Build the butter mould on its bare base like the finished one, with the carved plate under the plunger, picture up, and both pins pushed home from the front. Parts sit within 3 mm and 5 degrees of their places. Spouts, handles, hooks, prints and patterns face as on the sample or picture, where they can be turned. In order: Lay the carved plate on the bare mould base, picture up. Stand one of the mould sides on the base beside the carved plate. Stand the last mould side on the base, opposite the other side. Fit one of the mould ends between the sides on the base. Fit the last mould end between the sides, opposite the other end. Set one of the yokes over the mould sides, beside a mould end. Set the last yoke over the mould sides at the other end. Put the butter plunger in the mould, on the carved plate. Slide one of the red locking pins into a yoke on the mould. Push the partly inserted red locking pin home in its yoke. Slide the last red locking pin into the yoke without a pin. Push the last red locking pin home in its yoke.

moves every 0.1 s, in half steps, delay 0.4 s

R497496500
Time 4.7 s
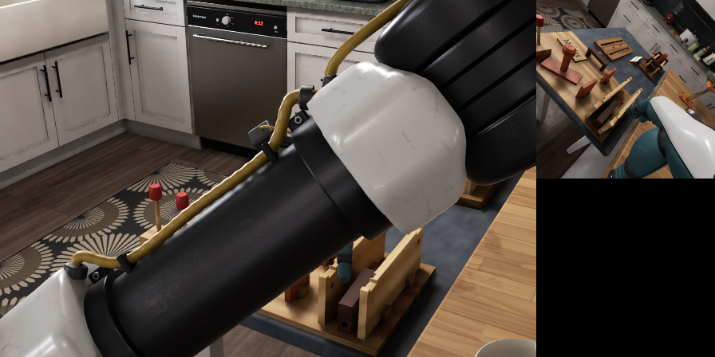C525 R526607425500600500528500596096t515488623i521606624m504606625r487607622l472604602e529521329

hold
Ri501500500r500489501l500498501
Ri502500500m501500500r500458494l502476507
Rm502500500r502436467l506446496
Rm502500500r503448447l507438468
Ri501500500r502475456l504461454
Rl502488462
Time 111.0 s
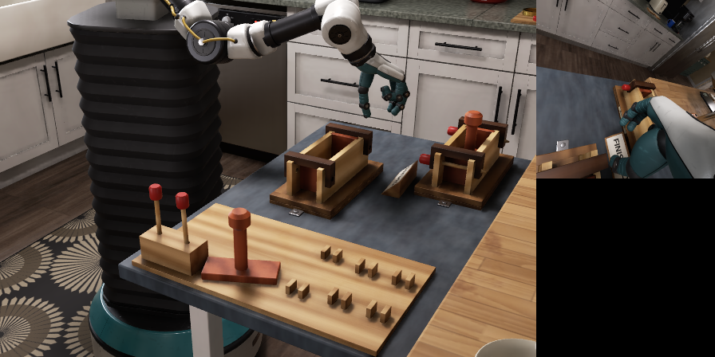C525 R558621587501600500594499535052t515514624i524580625m506581626r490540566l479539560e463589615

R414498393476518494500
R416496391476518494500
R416496394474518495500
R414496393474518495500
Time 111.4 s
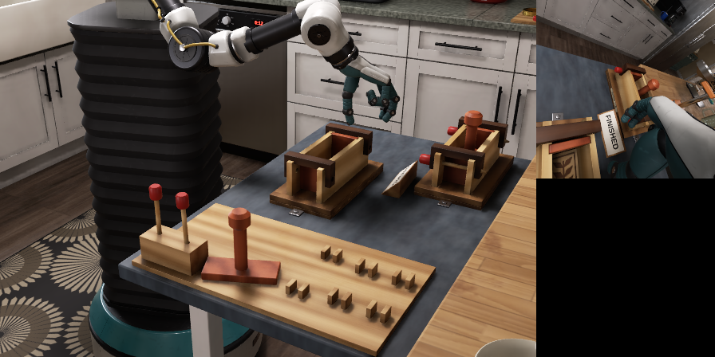C525 R548620572504599489596499528060t515509624i524584625m506584626r490540566l479539560e452592607

R411498393476518497500
R411496393474516498500
R413496391474516498500
R411496393474518498500
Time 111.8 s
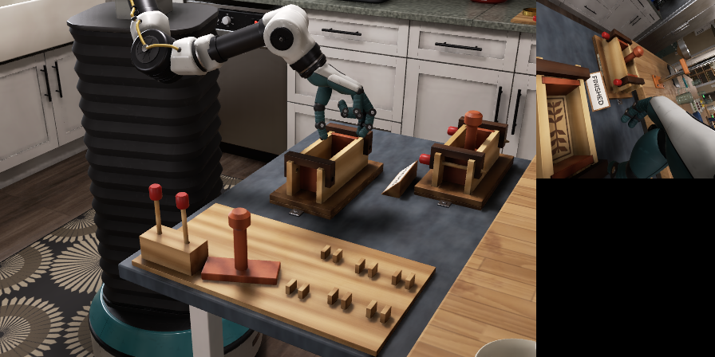C525 R533620551506596473598499518061t515509624i524584625m506584626r490540566l479539560e435592596

R411496393474518498500
R410496394473518499500
R412496395475518501500
R410496397473516502500
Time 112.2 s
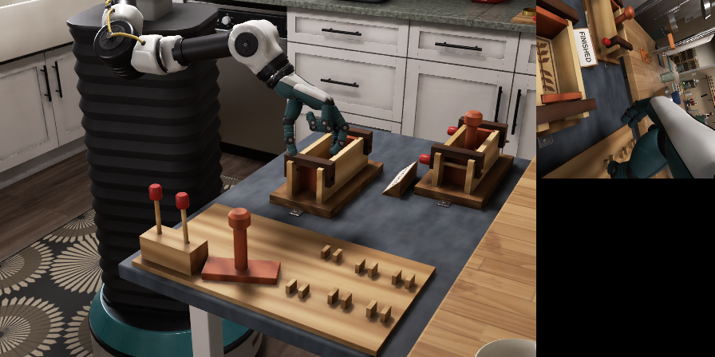C525 R518619529504590457600500508061t515509624i524584625m506584626r490540566l479539560e419585586

R412494401473516502500
R421496415476514502500
R433494432482512502500
R453494459489508500500
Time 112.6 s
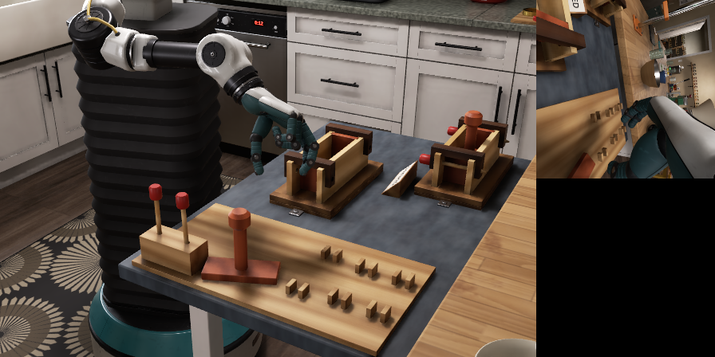C525 R503619507498582443600500496061t515509624i524584625m506584626r490540566l479539560e409578581

R470494480492506500500
hold
R485494505
hold
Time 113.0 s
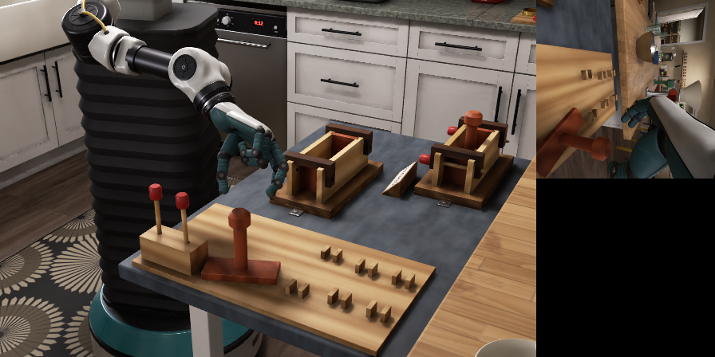C525 R490618488492573432599500488061t515509624i524584625m506584626r490540566l479539560e408575580

R485494505
hold
hold
R486500506t500507500i500495500m500495500
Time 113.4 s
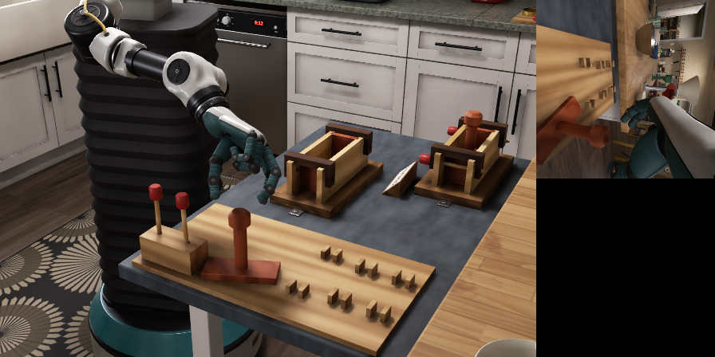C525 R488618485490571430599500486061t515509624i524584625m506584626r490540566l479539560e409576580

R486506506
R488518507i500495500m500495500
R489528506t500504500i500495500m500495500
R488536507t500504500i500495500m500495500
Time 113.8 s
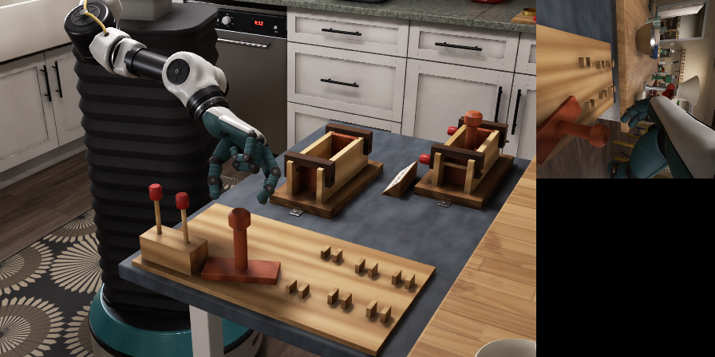C525 R487618485490571430599500486061t515509624i524584625m506584626r490540566l479539560e409576580

R488536507i500495500m500494500
R488526507t500503500i500495500m500494500
R489514506t500503500i500495500m500494500
R489504506t500504500i500495500m500494500
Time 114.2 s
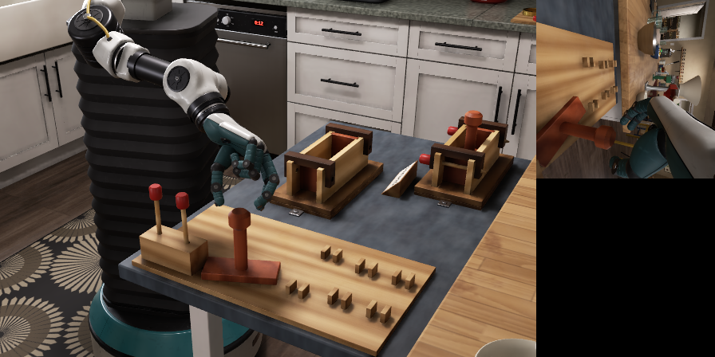C525 R488622485490571430599500486048t515516624i524578625m506578626r490540566l479539560e411578581

Rt500504500i500495500m500494500
Rt500504500i500495500m500494500
Rt500499500i500498500m500499499
Rt501506499i500498499m500497498l500500499
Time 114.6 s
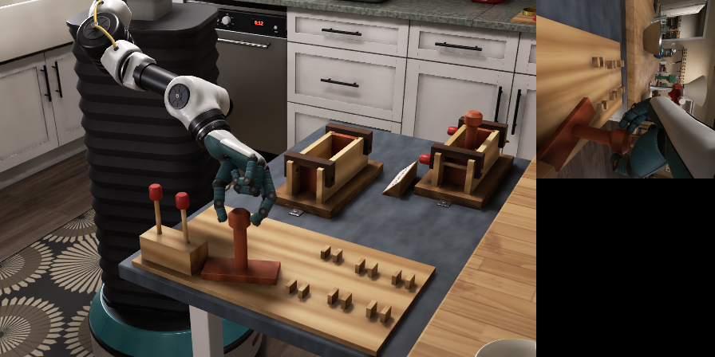C525 R488629485490571430599500486037t515519624i524572625m506571626r490540566l479539560e414581583

Rt501513497i499495498m500494497r500500497l500500497
Rt502519496i499493498m500491497
Rt501517496l501500497
Ri499492498r500500497l501501497
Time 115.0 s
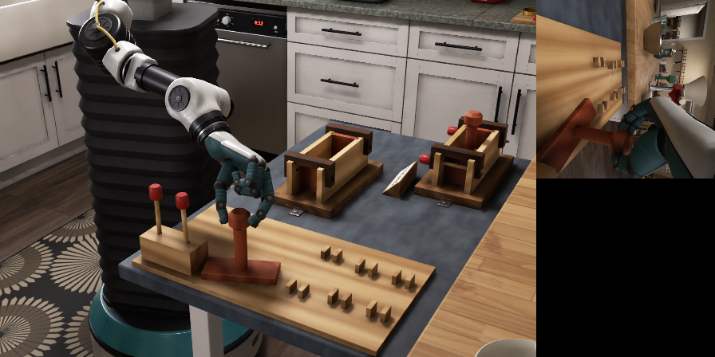C525 R488629485490571430599500486033t515520624i524568626m506567626r490540566l479539560e414582584

R488494507
R488492507r500500497l500500498
R488486507r499500497l500500498
R488474507
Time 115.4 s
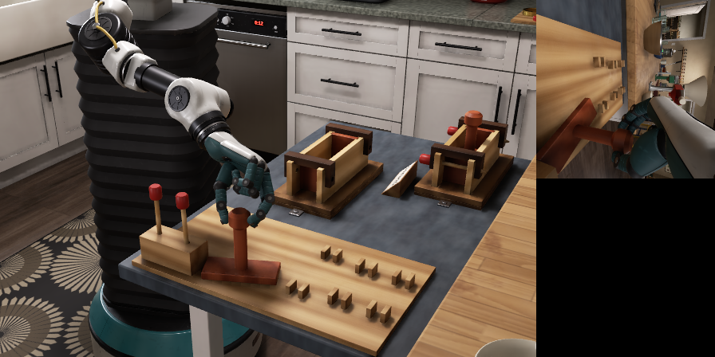C525 R488629485490571430599500486030t515523624i524568625m506567625r491540563l479539557e414582584

R493448513499498499500
R501422523500494500500r500501498l500501498
R516402545503484503500
R531396567504476504500
